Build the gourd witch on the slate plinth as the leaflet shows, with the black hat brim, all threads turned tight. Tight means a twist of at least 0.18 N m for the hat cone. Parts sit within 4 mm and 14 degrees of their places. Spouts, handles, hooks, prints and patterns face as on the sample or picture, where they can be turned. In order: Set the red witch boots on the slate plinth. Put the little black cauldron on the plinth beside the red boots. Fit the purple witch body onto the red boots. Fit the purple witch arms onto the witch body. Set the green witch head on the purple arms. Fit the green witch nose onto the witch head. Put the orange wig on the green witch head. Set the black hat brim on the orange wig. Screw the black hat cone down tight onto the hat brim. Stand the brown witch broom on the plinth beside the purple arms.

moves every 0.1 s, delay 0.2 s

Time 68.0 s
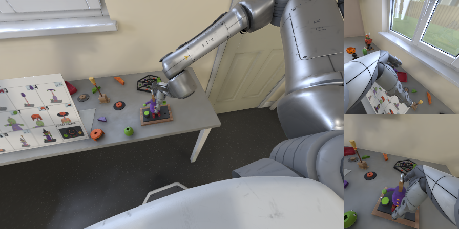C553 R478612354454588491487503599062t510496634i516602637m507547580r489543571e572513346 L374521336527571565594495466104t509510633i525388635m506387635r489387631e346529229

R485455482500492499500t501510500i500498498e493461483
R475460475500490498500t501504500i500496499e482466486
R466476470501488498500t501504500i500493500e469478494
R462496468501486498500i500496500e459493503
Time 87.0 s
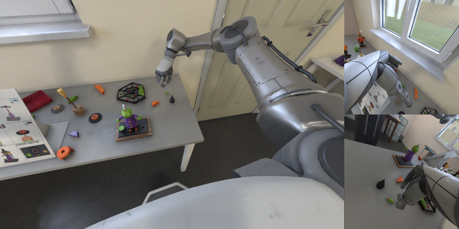C553 R490622394497600497437495422007t517534622i518568624m507547580r489544571e556549354 L374521335527571565594495466104t509510633i525388635m506387635r489387631e346528229

R500511499
R500504498
hold
hold
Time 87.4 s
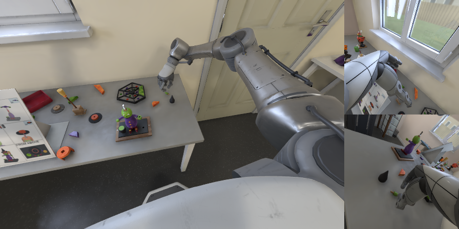C553 R491630395496600498433495425007t517534622i518568624m507547580r489544571e556553354 L374521335527571565594495466104t509510633i525388635m506387635r489387631e346528229

hold
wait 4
R501504498
R501510498
R500515498
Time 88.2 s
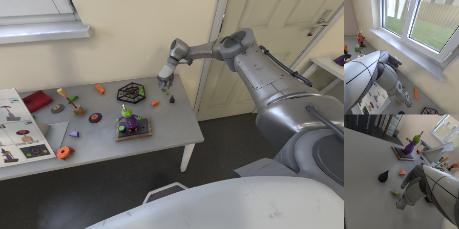C553 R491630395496600498434496425007t517534622i518568624m507547580r489544571e556553354 L374521335527571565594495466104t509510633i525388635m506387635r489387631e346528229

R500515499
R501514498
R501512498
hold
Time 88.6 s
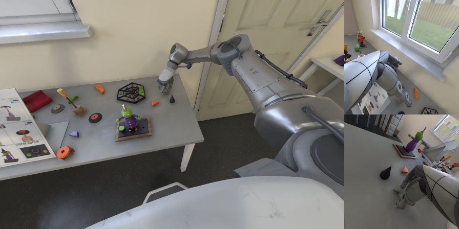C553 R490637395496600497434495425007t517534622i518568624m507547580r489544571e554557354 L374521335527571565594495466104t509510633i525388635m506387635r489387631e346528229

R501502499
Rt500500501
hold
Rt500502500i500497499
Rt501511497i502488495m500500497r500500498
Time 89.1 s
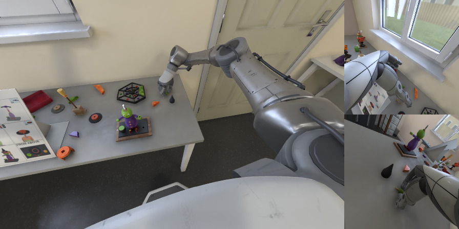C553 R490638395496600498434496425006t517534622i518568623m507547580r489544571e554559354 L374521335527571565594495466104t509510633i525388635m506387635r489387631e346528229

Rt502520493i504480490r500500497
Rt502524490i504478488m500500496r500500497
Rt502522490m500500497r500500497
Rt502523490i502479488m500500497r500500497
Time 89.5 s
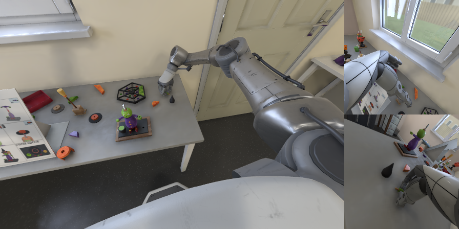C553 R490639395496600498434496425000t518540620i522561621m507547577r489544568e554559354 L374521335527571565594495466104t509510633i525388635m506387635r489387631e346528229

Rt502523490m500500497r500500497
Rt502523490m500500497r500501497
Rt502523490m500500497r500501497
Rt502523490m500500497r500501497
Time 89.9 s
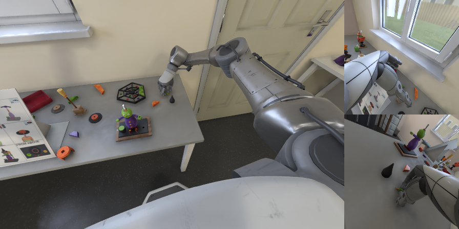C553 R490639395496600498434496425000t518540620i519561621m507547573r489544565e554559354 L374521335527571565594495466104t509510633i525388635m506387635r489387631e346528229

Rt502523490m500500497r500501497 Lt502489503i501492497m500496500r500499500
Rt502523490m500501497 Lt507457505i502478489m500482497r499491498
Rt502523490r500501499 Lt513422493i503466478m499467490r497476490
Rt502523490m500502499r500501499 Lt518408472i503468475m498458480r495471485
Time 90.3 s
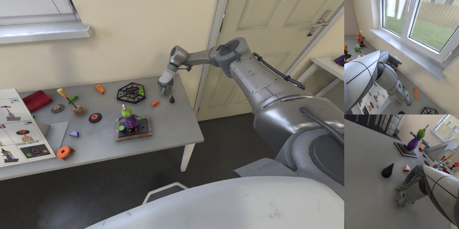C553 R490639395496600498434496425000t518540620i519561621m507547569r489545561e554559354 L374521335527571565594495466104t510503635i525383633m507384635r489386631e346528229

Rt502523490 Lt515430466m498472483r494471480
Rt502523490 Lt508464476i501491491m499486488
Rt502523490 Li500496495m500493492r498492493
Rt502523490 Lt500499498i497506506m500503503r499500500
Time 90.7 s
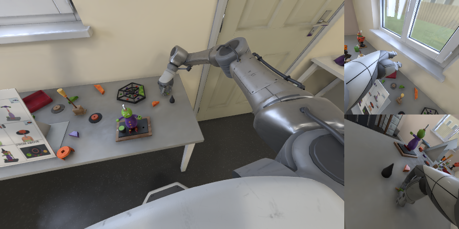C553 R490639395496600498434496425000t518540620i519561621m507549568r489546560e554559354 L374521335527571565594495466041t529402608i529349610m505340615r482348610e346528229

Rt502523490 Lt498510499i490538525m499542522r500523516
Rt502523490 Lt496528494i491574528m500595510r504578517
Rt502523490 Lt494548483i495585515m502600468r507602479
Rt502523490 Lt495541482m503565449r507577448
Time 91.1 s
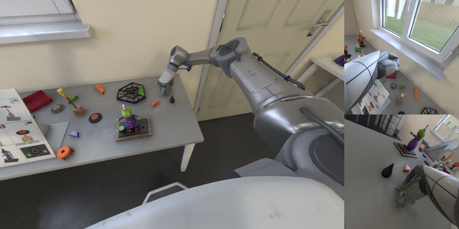C553 R490639395496600498434496425000t518540620i519561621m507549568r489546560e554559354 L374521335527571565594495466006t528410605i519387634m504388635r482381628e346528229

Rt502523490 Lt498521483i501531496m502521464r503530452
Rt502523490
Rt502523490 Lt500502499i500504499m500501494r500501493
R501498499t502523490 L502500499t500501499i500502499m500500495r500499495
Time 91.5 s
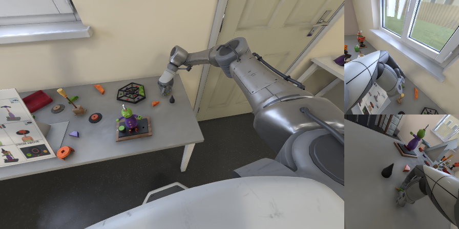C553 R490639395496600498434496425000t518540620i519561621m507549568r489546560e554559354 L374521335527571565594495466000t523451588i519446635m507453585r489457576e346528229

R501491498500499500500t502523490 L505505498500503502500
R500480498500497500500t502523490 L509512497499506504500
R499466496500493501500t502523490i505478487 L515522495498509507500i500501500
R498455493500488501500t502523489 L520529493499512510500i500502500
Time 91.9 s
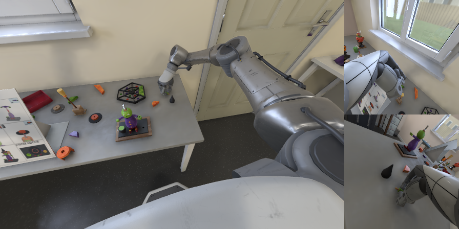C553 R490635394496600498435496424000t518540621i519561622m507549568r489546560e554556354 L375523335528572564593497463000t523452587i519449634m507453580r489456571e346529227

R498452491500484500500t502523489 L523534493499515512500i500501500
R497451490500481500500t502523489i505479486 L524536492499516512500i500499500
R497453490500480499500t502523489 L524538492500516512500
R497454490500480499500t502523489 L524538492501516512500
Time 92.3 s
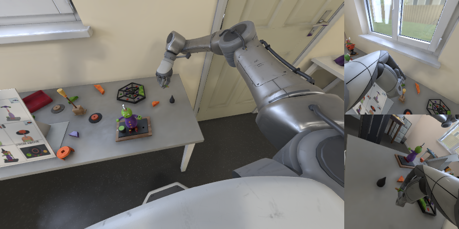C553 R489619392495600497449496414000t518540621i519561622m507549568r489546560e553548355 L382535333527577558585509448000t523452587i519449634m507453580r489456571e346531223

R497455489500480499500t502523489e478477498 L525538492502516512500
R497455488499480500500t502523489e478476497 L525537492503516512500i500498501
R496458487499480500500t502523489 L525538492503516512500
R495461485499480500500t502523489 L524538492504516511500
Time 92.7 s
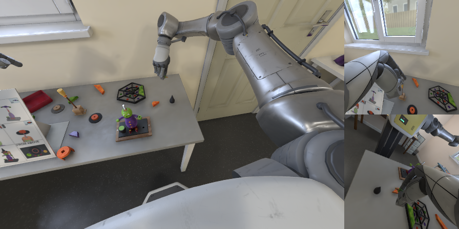C553 R487599388497600497478496403000t518540621i519561622m507549568r489546560e546534354 L393554329526580554566526430000t522453587i519450634m507453580r489456571e346533215

R493465482500479499500t502523489 L524539492505516511500
R492468480500480499500t502523489 L524538492506516510500
R491472476500480500500t502523489 L525538491506516510500
R490476473500480500500t502523489 L525538491507516510500
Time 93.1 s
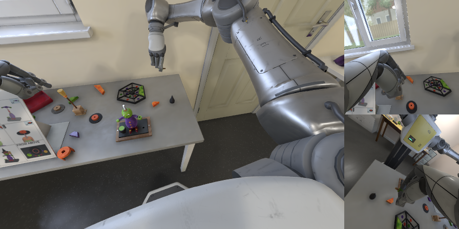C553 R484585381498600496507496400000t518540621i519561622m507549568r489546560e540525351 L403570326525581553544540419000t523452587i519449634m507453580r489456571e345537212

R489481471500480500500t502523489 L525538491508516510500e498534501
R488485469499480499500t502523489 L524538492508516509500e498550496
R487488465499480500500t502523489 L524539492509516508500e501562492
R485490463500480500500t502523489 L523539491510515507500e506567487
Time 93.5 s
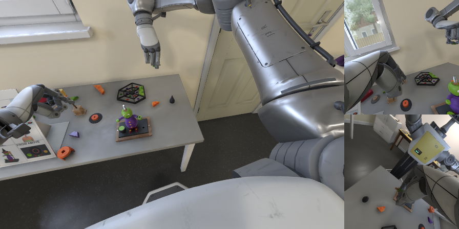C553 R479576370499600496534496406000t518540621i519561622m507549568r489546560e536517349 L412585323526579556518553417000t523452587i519449634m507453580r489456571e344549211

R484495460500480500500t502523489 L524539491510515507500e511567485
R484497459499480500500t502523489 L523539491510515506500e515561484
R483500458499480500500t502523489 L523539492511516506500e516552485
R483502459500480500500t502523489 L523539492511516505500e515540490
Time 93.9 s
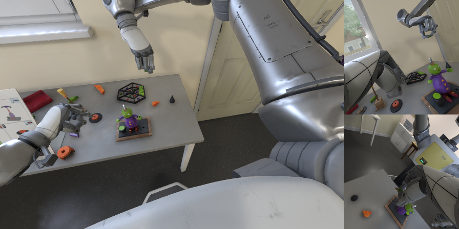C553 R473574354501600496560496420000t518540621i519561622m507549568r489546560e531511346 L422602321531573560495565424000t523452587i519449634m507453580r489456571e349576205

R484503460500481500500t502523489 L522539493511515504500e511528498
R485506462499481500500t502523489 L521538494510514503500e507519506
R486510464499480500500t502523489 L518535497508512502500e503514512
R487513467500480500500t502523489 L515531500506509501500e502511516
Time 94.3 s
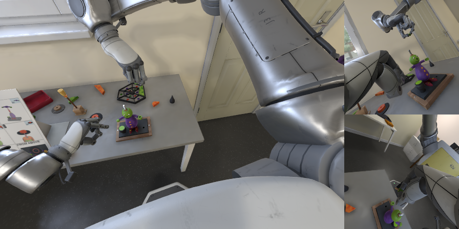C553 R466576338502600496580496440000t518540621i519561622m507549568r489546560e522508342 L431618318540566564476575438000t523452587i519449634m507453580r489456571e354590202

R488518469500480500500t502523489 L510526502503506501500
R489522472499481500500t502523489 L507520504
R491528475499481500500t502523489e474511492 L504515503500501500500
R492532479500480501500t502523489e475512492 L502512502
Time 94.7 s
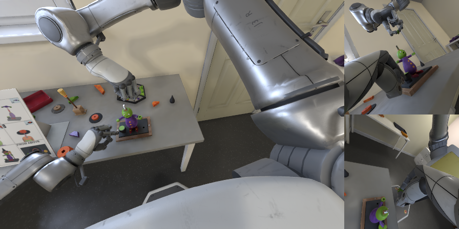C553 R460583326504600497593495465000t518540621i519561622m507549568r489546560e512510339 L436629319545562564470578445000t523452587i519449634m507453580r489456571e355595207

R493537481500480501500t502523489e474516492 L501510500
R494540484500480500500t502523489 L501510500
R495539490500482500500t502523489 L501511499
R494535496500484501500t502523489 L500514500i500503499
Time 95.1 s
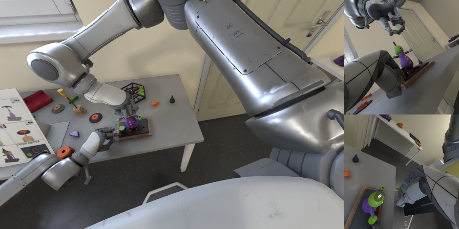C553 R457596319504600497599496488000t518540621i519561622m507549568r489546560e505513336 L436633319545562564470578446000t523452587i519447635m507453580r489456571e356597208

R495523505500489501500t502523489 L500513501
R496512511500494500500t502523489 Li500506498
R498504511t502523489 Li501511497
Rt502523489 Li502512496
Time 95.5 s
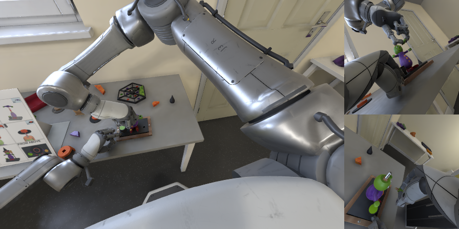C552 R454609320505600498599495509000t518540621i519561622m507549568r489546560e497522335 L436634319546561565470579447000t523452587i517440637m507453580r489456571e357598208

Rt502523489 Li502513496
R501499501t502523489 Li502515495
Rt502523489 Li503517494
Rt502523489 Li503518494
Rt502523489 Li503519494
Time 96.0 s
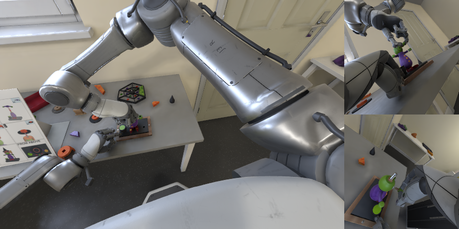C552 R454609321505600498599495509000t518540621i519561622m507549568r489546560e497522335 L436634319546561565471579447000t523452587i517440637m507453580r489456571e357598208

Rt502523489 L501510503i503519493
Rt502523489
R500500501t502523489 Li503517494
Rt502523489
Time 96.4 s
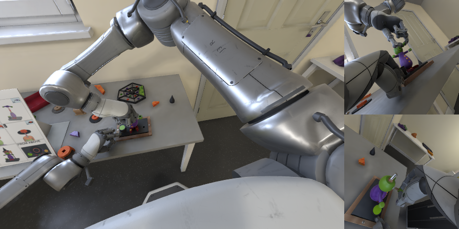C552 R454609321505600498599495509000t518540621i519561622m507549568r489546560e497522335 L436634319546560565471579447000t523452587i518443636m507453580r489456571e357598208

R501500501t502523489 Li503517494
Rt502523489 Li503518493
Rt502523489 Li503519493
R500499501500498501500t502523489 Li504521492
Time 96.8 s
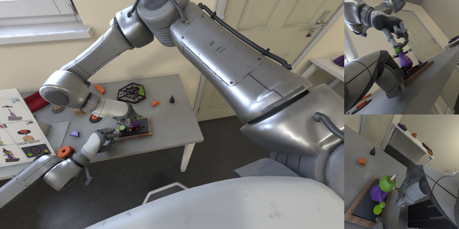C553 R454609321505600498599495509000t518540621i519561622m507549568r489546560e497522335 L436634320546560565471579447000t523452587i518443636m507453580r489456571e357598208

R499498502501496501500t502523489
R499498504501496500500t502523489 Li502523491
R499498506t502523489
R499499508t502523489 Li504522491
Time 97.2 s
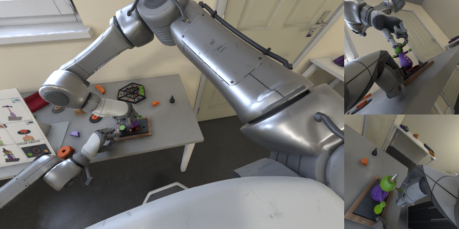C553 R453609322504600499599496513000t518540621i519561622m507549568r489546560e497521335 L436634320546560565471579447000t523452587i518444636m507453580r489456571e356598208

R499499508t502523489 Li504523490
R500500508t502523489
R499500509t502523489 Li505525489
R499500510t502523489 Li506526488
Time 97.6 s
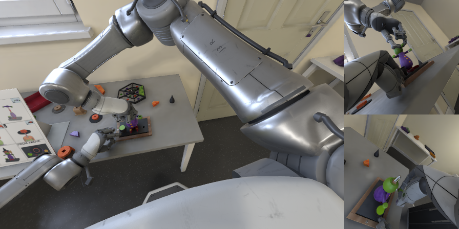C552 R452608325505600499599496514000t518540621i519561622m507549568r489546560e497522335 L436634320546560565471579447000t523452587i518444636m507453580r489456571e356598209

R499500511t502523489 Li506527488
R499500509t502523489 Li506527487
Rt502523489 Li506528487
Rt502523489 Li507529486
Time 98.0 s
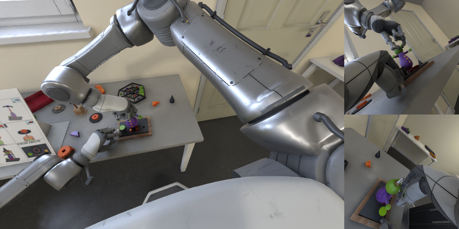C552 R452608327505600499599495514000t518540621i519561622m507549568r489546560e497522336 L436634320546560565471580447000t523452587i518444636m507453580r489456571e356598209

Rt502523489
Rt502523489 Li507530485
R500500506t501512495i502488494
R500500504t500499500i500499500 Li507531484
R501500501i500501500
R501501498
R501501496t500500499 Li507531484
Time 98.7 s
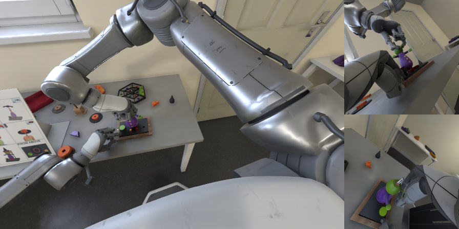C552 R452608327505600500599496514001t518538621i519562623m507549568r489546560e497522335 L436634320546560565471580447000t523452587i518445635m507453580r489456571e356598209

R501500497t500499500i500501500 L500513500498499502500
Rt499495500i499505500m500500501r500500501
Rt499492501i499508501m500499505r500498505 L500511501
Ri499507501m500499506r500497507 L500507501
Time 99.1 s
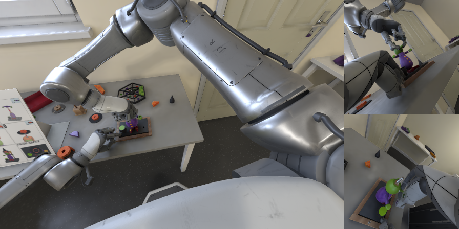C553 R452608325505600500599496513004t517536621i519565622m507549568r489547560e497522335 L436633320546560565470580447000t523452587i518446635m507453580r489456571e357598208

Rt499497501m500500506r500497507 L500501501
R501495498m500500506r500499506 L499495498i507529484
R501486495m500499505 L497490494
R502479492m500499504 L494481487i506524485
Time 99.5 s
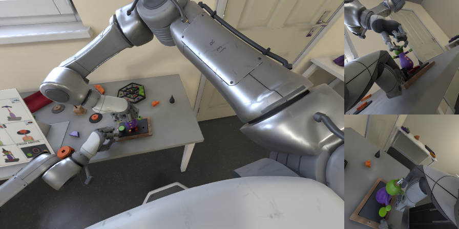C553 R452608325505600499599496513013t516530622i518571623m507548576r489543569e497521334 L436632320545562564470579446000t522452587i519454633m507453580r489456571e356597208

R502477491r500500501 L492471482
R502483494 L493469483i500498501
R502491497 L495476487i498491505
L497485492i498490505
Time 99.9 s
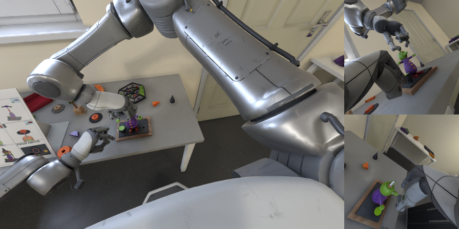C553 R453600322504600500599496514013t516530622i518572623m507547580r489543571e499516334 L433622314545562564470578445000t522454587i522465627m507453580r489456571e353588202

Li499493503
L501498499i499495502
Li499496502
hold
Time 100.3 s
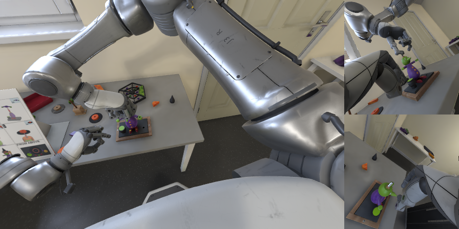C553 R453599322505600499599495513013t516530622i518572623m507547580r489543571e499516333 L432618312545562564470578445000t523452587i520454632m507453580r489456571e352585200

Li500498501
Li499497501
R502500499 L501500499
hold
R501500499
L501500500
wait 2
B495506500
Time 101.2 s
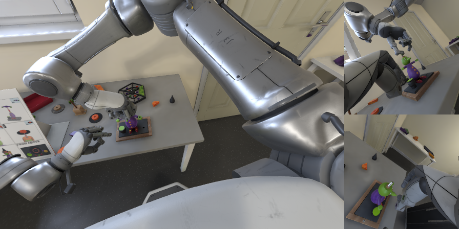C553 R453600322505600499599495513013t516530622i518572623m507547580r489543571e499516333 L432619312545562564470578445000t523452587i519448634m507453580r489456571e352585200

B486516500
B475528500
B466537500
B460544500
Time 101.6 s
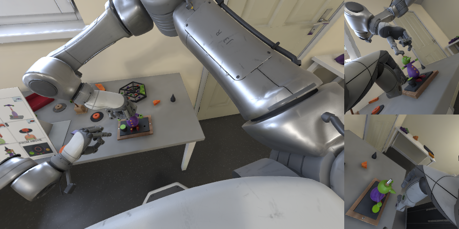C553 R452600321504600499599496513013t516530622i518572623m507547580r489543571e498516333 L431619311545563564470578445000t523452587i519448634m507453580r489456571e352585199

B458546500
B459545500
B463541500
B470534500
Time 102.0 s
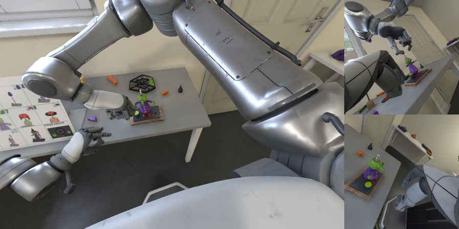C553 R453600322505600500599495514013t516530622i518572623m507547580r489543571e499516334 L432619312545562564470578445000t523452587i519448634m507453580r489456571e353585200

B479524500
B489513500
hold
hold
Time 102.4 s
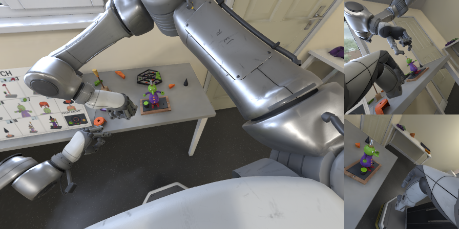C552 R453600323505600500599495513013t516530622i518572623m507547580r489543571e500516335 L432619313545562564470578445000t523452587i519448634m507453580r489456571e353585202

hold
hold
hold
hold
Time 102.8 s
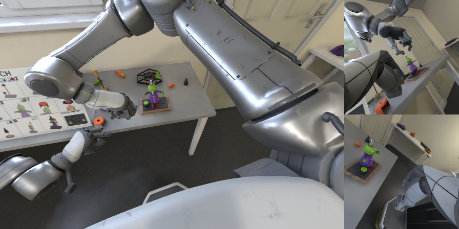C553 R453600322505600499599496513013t516530622i518572623m507547580r489543571e498516333 L432619312545562564470578445000t523452587i519448634m507453580r489456571e352585199

hold
hold
hold
hold
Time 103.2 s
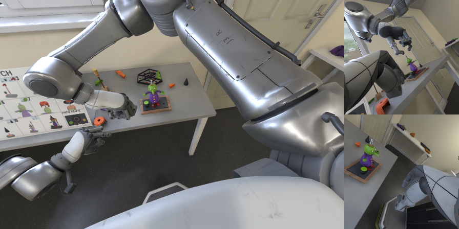C553 R453600322505600499599495513013t516530622i518572623m507547580r489543571e499516333 L432619312545562564470578445000t523452587i519448634m507453580r489456571e352585200

Rt500499500i500500501
Rt499495504i499507506
Rt496483511i498520512
Rt494470511i498530510
Rt494467505i500530503
hold
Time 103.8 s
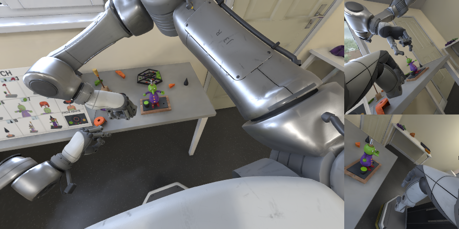C553 R453600322505600499599495513032t514519631i516587634m507547580r489543571e499516333 L432619312545562564470578445000t523452587i519448634m507453580r489456571e352585200

Ri501508499
Rt499496499
Ri500501500
Rt500499500
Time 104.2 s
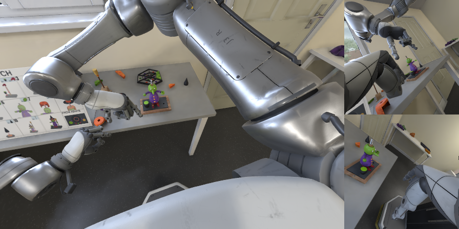C553 R453600322505600499599495513072t509491633i516612634m507547580r489543571e499516333 L432619312545562564470578445000t523452587i519448634m507453580r489456571e352585200

hold
R500500500501499500500t501506501i500498501 L499498498
R497501501503496501500t502509501i500494501 L492496495
R493503502506492502500t502511500i500491501 L483493490
R489506502509488503500t502510500i500490500 L471489483
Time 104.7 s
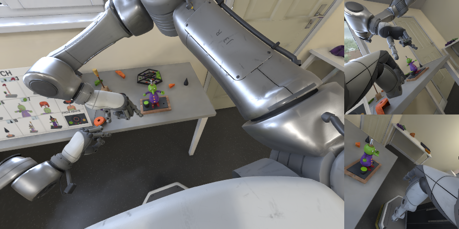C553 R453600322505600500599495514072t509491633i516612634m507547580r489543571e498516333 L432619312545562564470578445000t523452587i519448634m507453580r489456571e352584199

R486508503511486504500t502510500i500491500 L463486478
R485508504511485505500t501505500i500495500 L457484475
R486508505511484506500t501504500i500495500 L455483474
R487507505511484507500t500505500i500494500 L454483474
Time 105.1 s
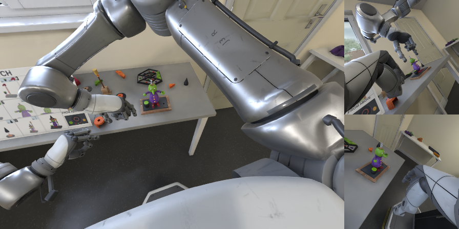C553 R448602324500599511596497528051t511505634i516599635m507547580r489543571e494514329 L421615306545562564470578445000t523452587i519448634m507453580r489456571e350570193

R487508505510484508500t500500501i500499500 L455483474
R487508505510485508500t500499500i500499500 L457484476
R487508505510485508500t500499500 L462486479
R487508505509485508500 L471489484
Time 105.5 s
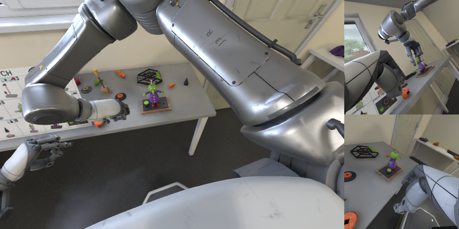C553 R440606327486596525586500551045t512509634i516594635m507547580r489543571e490512324 L400608294545563564470578445000t523452587i519448634m507453580r489456571e351538188

R487509506509485509500 L482493489
R487509506508484509500e499504501 L492496494
R487508506508484510500e502510507
R487508506507485511500
